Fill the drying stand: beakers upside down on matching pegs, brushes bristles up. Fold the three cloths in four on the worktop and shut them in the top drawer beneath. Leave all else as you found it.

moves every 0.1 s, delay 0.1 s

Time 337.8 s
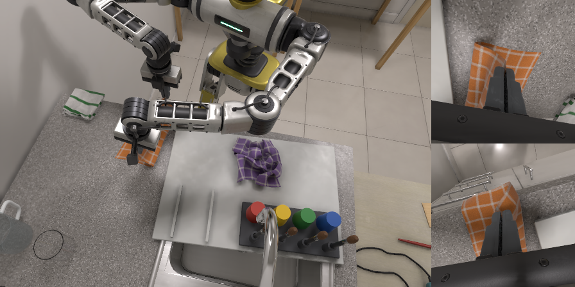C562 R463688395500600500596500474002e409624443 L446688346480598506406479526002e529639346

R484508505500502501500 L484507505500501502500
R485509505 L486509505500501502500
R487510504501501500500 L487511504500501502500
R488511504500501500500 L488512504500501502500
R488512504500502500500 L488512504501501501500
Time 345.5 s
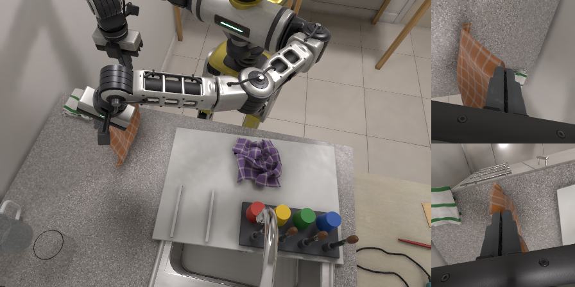C562 R443659396500600500598500478002e408617457 L431656345456589509413455519002e525627351

R513514497 L513513496499500496500
R514514496e502498491 L513514497499500496500
R514514496500499500500 L514514496499500496500
R513513496 L514514496499500496500
R513514497 L513513496499500495500
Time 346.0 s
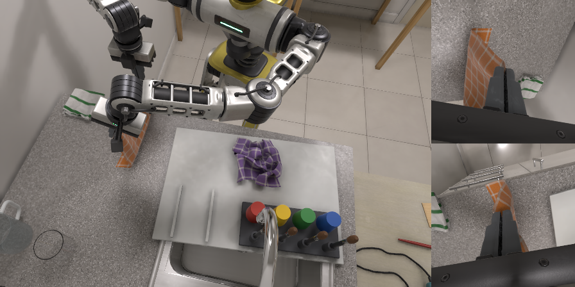C562 R450667394500600500598500479002e409617452 L439663343462592508410461520002e530630346

R513514497 L513514496499500495500
R513514496 L514514496499500496500
R514514496 L514514496499500496500
R514514496 L513514496499500496500e509502494
R513514497 L513514497499500496500
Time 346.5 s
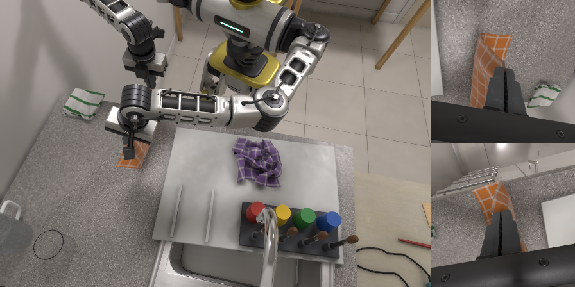C562 R458674393500600500598500479002e410619446 L446671342470595507407469520002e534633343

R513514497 L514513496499500496500
R513514496 L514514496499501495500
R513514496 L513514496499500495500
R513514496 L513514497499500496500
R514514497 L513513497499500496500
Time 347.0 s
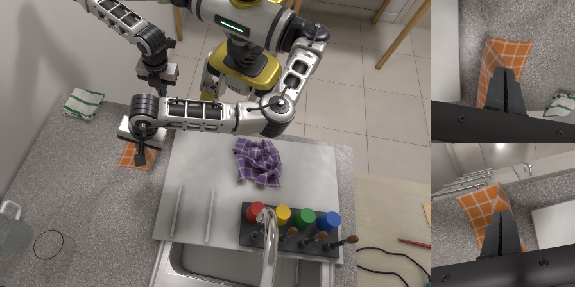C562 R465682391500600500598500479002e412621438 L453679340478597505405477521002e538635341

R514513496 L514513496499500496500
R513513496 L513513496499500496500
R512512497e506501487 L512512496499500496500
R510511497 L510511497499500496500
R507507498 L508508498
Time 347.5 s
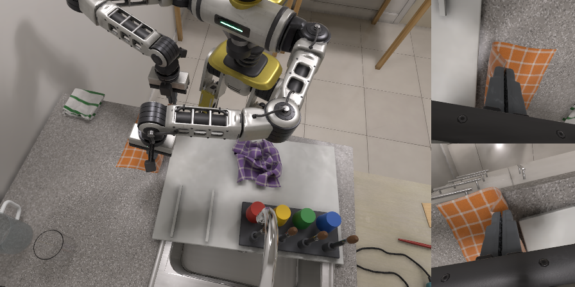C562 R472689390500600500598500479002e415622431 L460685338485599504404484521002e541638339

R504505499 L505504499499500498500
L502502500
L500500500500500500500
R500500500
hold
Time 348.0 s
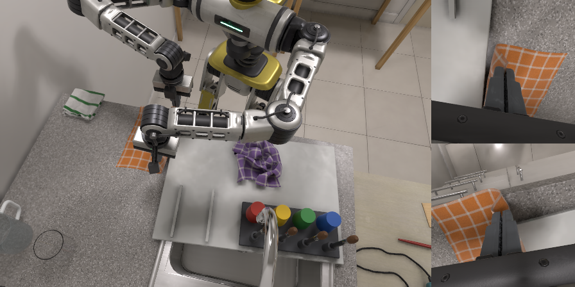C562 R473691389500600500598500478002e415623430 L462687338487599503403486522002e542638339

hold
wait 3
R499499501 L498500501
R496499501 L495500501
R492498502 L492500502500500501500
R489497503 L488499503500500502500e491497505
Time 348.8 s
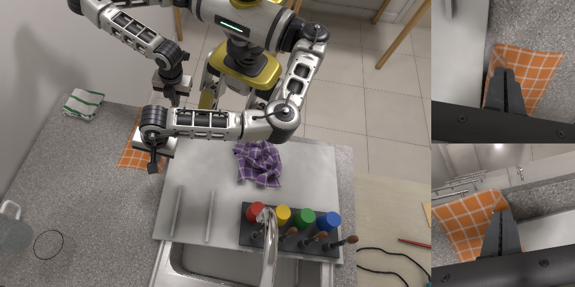C562 R472691389500600500598500478002e415623432 L460687338486599503403485522002e540638340

R486497503e494500513 L485500504500500502500e489497506
R484498504e494499514 L483501504501500502500
R484501504e494500514 L482502505
R484504504 L482505505500500501500
R483503504 L482505504500500502500
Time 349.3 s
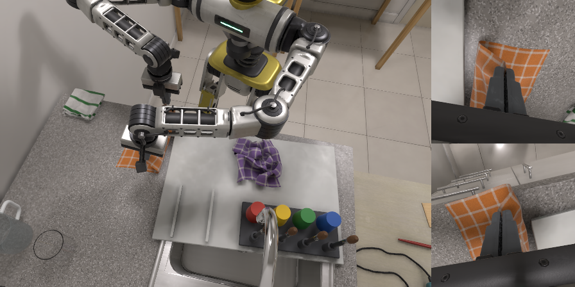C562 R463690391500600500598500479002e411624439 L451688340483598504404482521002e532638344

R483504504 L482507504
R485506504 L483507504500500502500
R486507504 L484508505
R487508503 L486510504500500501500
R488509503 L487511503500500501500
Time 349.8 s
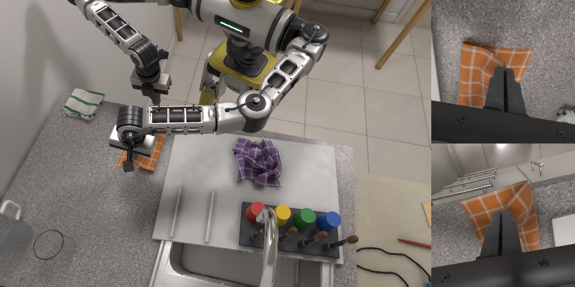C562 R455694393500600500598500479002e408627446 L442692342480598504404480521002e524641349

R489510503 L488512502500500502500
R490510502 L488512502
R491510502 L489512503501500501500
R491510502 L491511503
R493509502 L493511502500500501500
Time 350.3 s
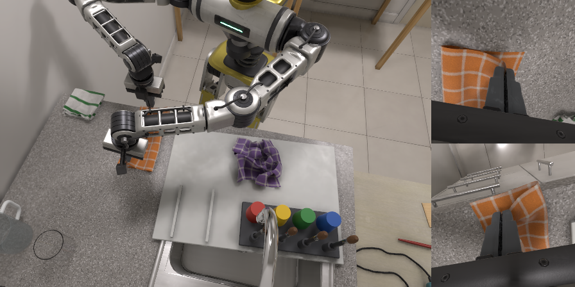C562 R450699394500600500598500479002e406630450 L436699343478597505405477521002e519645355

R495509502 L494510501
R496509501 L495509500
R496508501 L496508501
R496506501 L497508501500500501500
R497506500 L497507501
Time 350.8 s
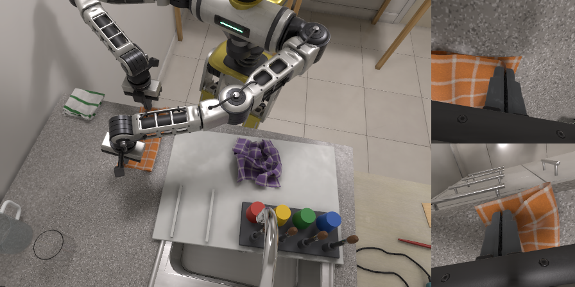C562 R447704394500600500598500478002e406632451 L433704344477597505405476522002e516647358

R498504500 L497505500
R499503501 L498503501
hold
hold
hold
L500500500500500500510
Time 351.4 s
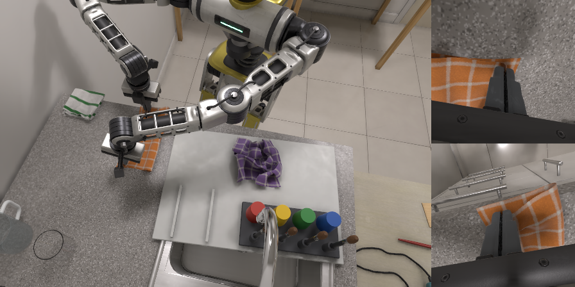C562 R447705395500600500598500478002e405633451 L433705344476597505405476521002e515648359

L499500500500500501508
L498500500501500502500
L498499501501500502506
L497499501501500502500
L497499501501500502507
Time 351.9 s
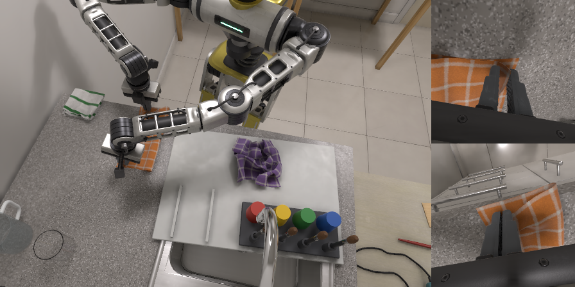C562 R447705394500600500598500478002e405633451 L432705344474596506406473521015e516649358

R499499500 L497499502501500502500
R498499501 L498498502500500502504
R496497504 L499494501500500502500
R494496506 L500489500500500501503
R493496506 L502485500
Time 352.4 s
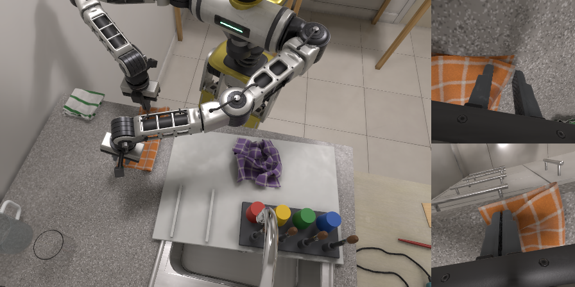C562 R445704396500600500598500479002e405633454 L431703344470595507407470521029e517648357

R493497506 L505483501500500499500e505486493
R494498506 L513482499499500496500e507486491
R493500505 L520482498498500494500e509487488
R493502505 L526483497498500492500
R494503505 L530483496498500490500
